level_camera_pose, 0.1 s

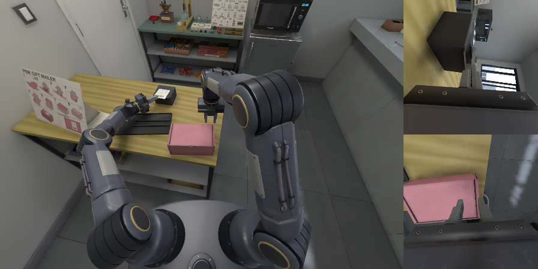R 41 541 469, 2 100 0, 100 -2 -4, 30. L -285 628 733, 68 10 72, 7 -99 8, 0. Base. Head 0 54. Camera 717, 0 81 58, 100 0 0
R510635367502600500600498496030 L429657433568510572507401508000 B500500500 E500500

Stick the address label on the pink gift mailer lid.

L426648431568512572509401509000 E500499
